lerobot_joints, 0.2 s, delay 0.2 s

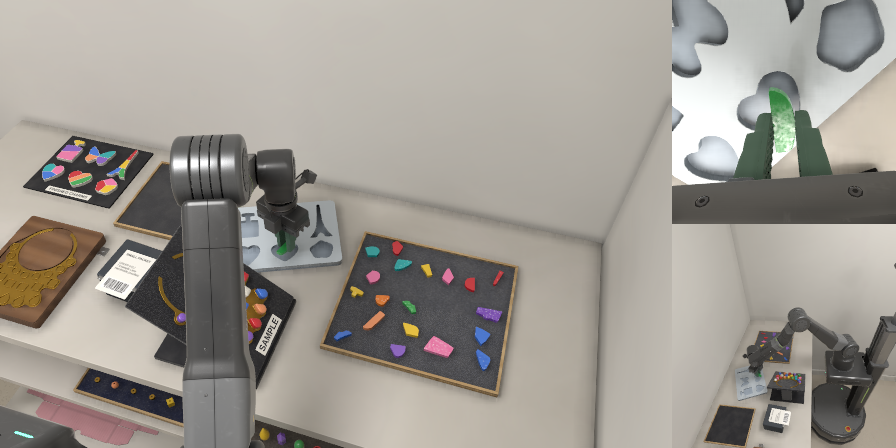R joints -20 57 67 0 56 39, 652 141 52, 0 0 -100, -33 -94 0, 16. Torso joints 509. Base. Camera -178 -249 1084, 65 21 -73, 29 -96 -2
{"j1.pos": -19.5, "j2.pos": 56.6, "j3.pos": 67.1, "j4.pos": -0.1, "j5.pos": 56.4, "j6.pos": 39.0, "grip.pos": 15, "t1.pos": 508.7, "forward.pos": 0.0, "left.pos": 0.0, "turn_left.pos": 0.0}

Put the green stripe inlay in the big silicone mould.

{"j1.pos": -19.4, "j2.pos": 56.8, "j3.pos": 67.3, "j4.pos": 0.0, "j5.pos": 55.8, "j6.pos": 38.9, "grip.pos": 10, "t1.pos": 508.7, "forward.pos": -0.1, "left.pos": 0.1, "turn_left.pos": 0.0}
